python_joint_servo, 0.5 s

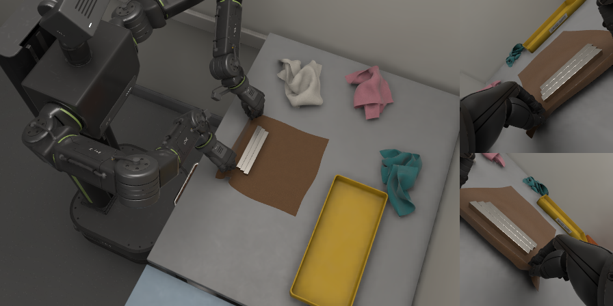R joints 109 11 -121 118 57 -71 118, 452 16 882, 0 0 -100, 100 -2 0, 0, tips 9 34 105, 19 42 105, 6 45 105, -8 36 47, -18 35 43. L joints 104 63 -120 133 44 -63 83, 454 207 882, -1 0 -100, -100 2 1, 0, tips 12 -32 105, 20 -42 105, 6 -42 106, -8 -36 47, -18 -35 43. Torso joints 664. Base. Camera 739 -562 2172, -20 42 -88, 91 41 -1
right.servo_j([1.904, 0.201, -2.105, 2.052, 0.995, -1.235, 2.053])
right.gripper.move(0.000)
right.move_thumb(0.009, 0.034, 0.105)
right.move_index(0.019, 0.042, 0.105)
right.move_middle(0.006, 0.045, 0.105)
right.move_ring(-0.008, 0.036, 0.047)
right.move_little(-0.018, 0.035, 0.043)
left.servo_j([1.811, 1.092, -2.091, 2.318, 0.769, -1.108, 1.457])
left.gripper.move(0.000)
left.move_thumb(0.012, -0.032, 0.105)
left.move_index(0.020, -0.042, 0.105)
left.move_middle(0.006, -0.042, 0.106)
left.move_ring(-0.008, -0.036, 0.047)
left.move_little(-0.018, -0.035, 0.043)
torso.move(0.664)
base.move(0.000, 0.000, 0.000)

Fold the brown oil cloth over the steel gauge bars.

right.servo_j([1.910, 0.207, -2.100, 2.041, 1.005, -1.228, 2.033])
right.move_thumb(0.017, 0.068, 0.088)
right.move_index(0.016, 0.027, 0.099)
right.move_middle(0.004, 0.030, 0.097)
right.move_ring(-0.008, 0.035, 0.047)
left.servo_j([1.820, 1.089, -2.084, 2.306, 0.787, -1.105, 1.442])
left.move_thumb(0.016, -0.064, 0.088)
left.move_index(0.015, -0.026, 0.098)
left.move_middle(0.003, -0.028, 0.097)
left.move_ring(-0.009, -0.035, 0.047)
